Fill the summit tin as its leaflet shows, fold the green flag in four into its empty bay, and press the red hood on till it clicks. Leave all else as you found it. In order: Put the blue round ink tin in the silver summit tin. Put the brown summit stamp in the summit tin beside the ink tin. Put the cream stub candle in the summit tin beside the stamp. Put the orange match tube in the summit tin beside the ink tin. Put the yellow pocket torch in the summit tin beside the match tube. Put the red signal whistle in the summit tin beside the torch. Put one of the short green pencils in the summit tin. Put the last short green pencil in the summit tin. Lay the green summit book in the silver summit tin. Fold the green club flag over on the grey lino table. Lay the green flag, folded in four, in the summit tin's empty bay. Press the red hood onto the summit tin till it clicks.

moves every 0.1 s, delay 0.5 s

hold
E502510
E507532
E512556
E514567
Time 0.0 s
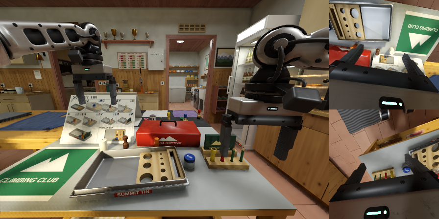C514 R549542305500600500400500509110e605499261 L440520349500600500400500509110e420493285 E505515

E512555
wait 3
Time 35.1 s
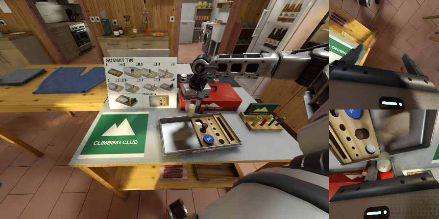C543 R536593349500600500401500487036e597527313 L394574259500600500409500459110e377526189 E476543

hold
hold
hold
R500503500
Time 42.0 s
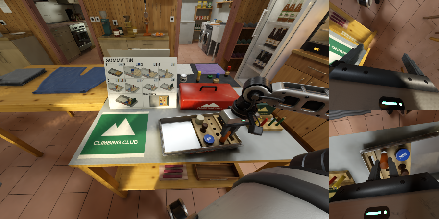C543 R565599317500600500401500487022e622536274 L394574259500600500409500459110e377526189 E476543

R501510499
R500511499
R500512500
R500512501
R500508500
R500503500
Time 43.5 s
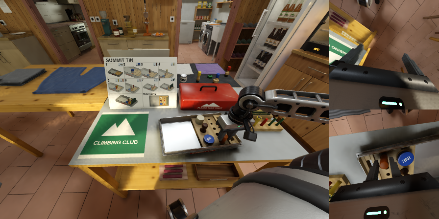C543 R565606317500600500401500487032e621536275 L394574259500600500409500459110e377526189 E476543

R511467505500502500500
R517472508500506500505
R521483510500512500500
R525493513499517500500
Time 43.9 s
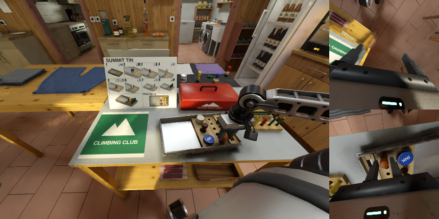C543 R565604317500600500401500487032e622536275 L394574259500600500409500459110e377526189 E476543

R530496515499518500500
R534497517500518500500e501505491
R536497517501518500500e500504493
R536497517500518499500e500503497
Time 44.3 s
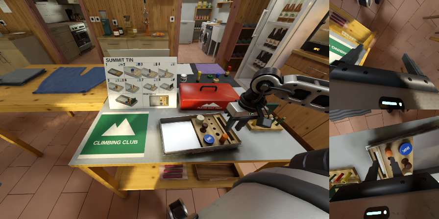C543 R570592320500600501400500493037e622537271 L394574259500600500409500459110e377526189 E476543

R535497517500518499500
R534497518500518500500
R535497518500518500500
R534497517500518499500
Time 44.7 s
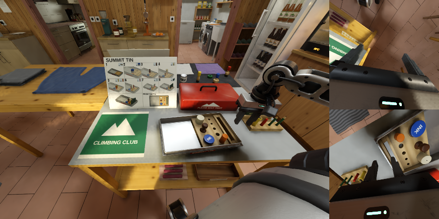C543 R583590327499600500402499519037e623539267 L394574259500600500409500459110e377526189 E476543

R533497516501518499500e499500506
R529500514501516500500e499500506
R523505511500513500500e499499506
R516512508500508499500e499500505
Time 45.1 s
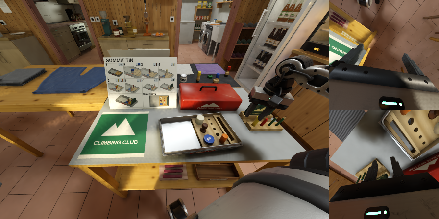C543 R598589334499600500411500545037e623539266 L394574259500600500409500459110e377526189 E476543

R509518505
R504517502
R501509501500500500500
R500502500
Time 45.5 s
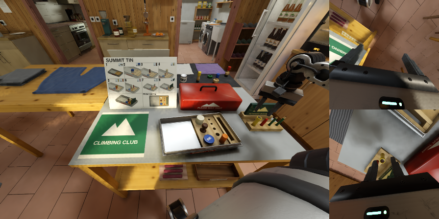C543 R611588340499600500425499566037e623539269 L394574259500600500409500459110e377526189 E476543

hold
hold
hold
R500509500
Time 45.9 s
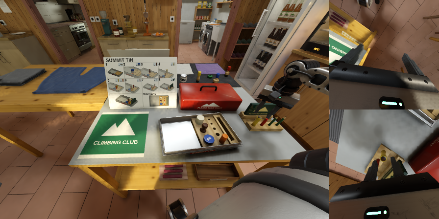C543 R615594342500600500428500569037e622538270 L394574259500600500409500459110e377526189 E476543

R501517499
R501520499
R500517499
R500510500
R500504500
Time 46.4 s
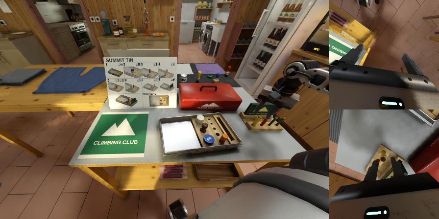C543 R615595342500600500428500569037e623538270 L394574259500600500409500459110e377526189 E476543

hold
R500500500500500500463
hold
hold
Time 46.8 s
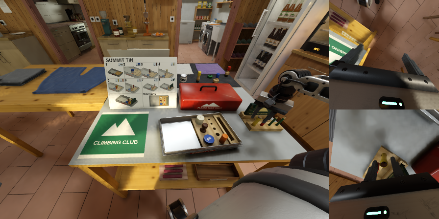C543 R615603342500600500428500569037e622538271 L394574259500600500409500459110e377526189 E476543

hold
hold
hold
R500487500
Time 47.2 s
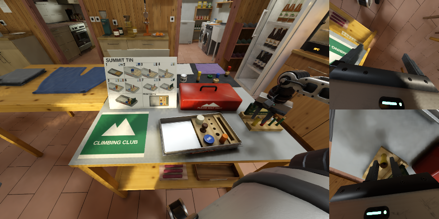C543 R615603342500600500428500569020e622538271 L394574259500600500409500459110e377526189 E476543

R499475499
R492470497500498500500e500504497
R484472495500496500500
R478482494500490500500
R474492492499484500500
R469497491500482500500
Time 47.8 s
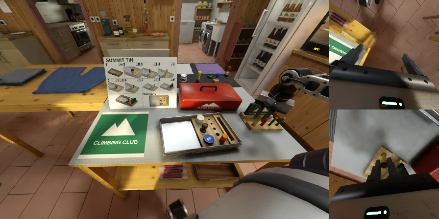C543 R615599342500600500428500569019e622538270 L394574259500600500409500459110e377526189 E476543

R464498490500481500500
R463498490500481501500
R462498490499481501500e499502506
R463498490500482500500
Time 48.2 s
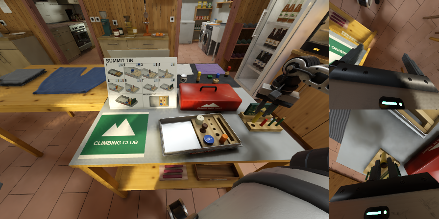C543 R608590340500600500421500561019e623539269 L394575259500600500409500459110e377526189 E476543

R463498490500482500500
R462498489500481500500
R463498489500481500500
R468499491499482500500
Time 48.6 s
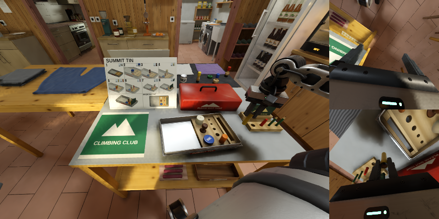C543 R593589335500600500407500537019e623538269 L394575259500600500409500459110e377526189 E476543

R473501493499483501500
R478507494500487501500
R482513495500493500500
R488518496500497500500
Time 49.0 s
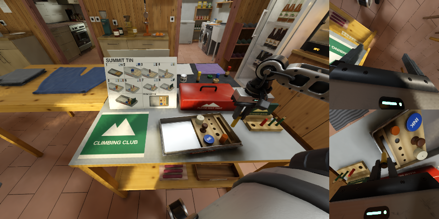C543 R577588331501600501400501510019e622537274 L394574259500600500409500459110e377526189 E476543

R494520498
R498514499
hold
hold
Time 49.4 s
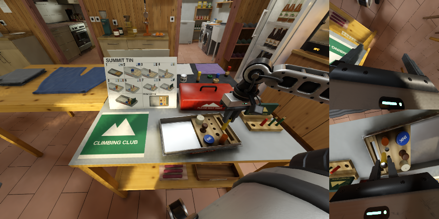C543 R566590328500600500401500488019e620535280 L394574259500600500409500459110e377526189 E476543

hold
hold
R500503500
R500507500
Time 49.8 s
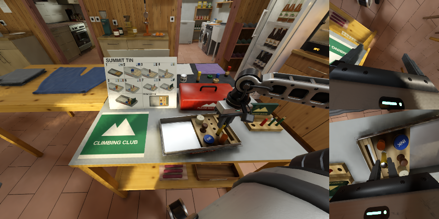C543 R563597327500600500401500486019e619534282 L394574259500600500409500459110e377526189 E476543

R500510500
R500511500
R500512500
R500513500
R500508500
hold
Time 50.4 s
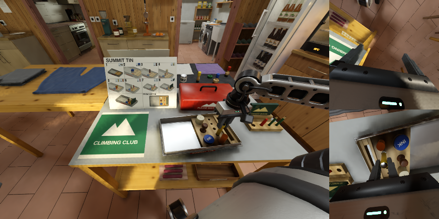C543 R563598327500600500401500487019e619534282 L394574259500600500409500459110e377526189 E476543

hold
R501500500500500500511
hold
hold
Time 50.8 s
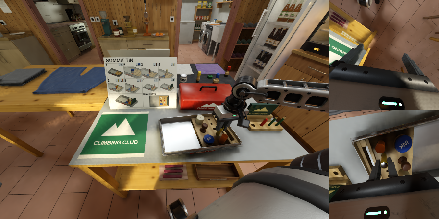C543 R563603327500600500401500487019e619534283 L394574259500600500409500459110e377526189 E476543

hold
R500494500
R500482500
R504473501500501500500
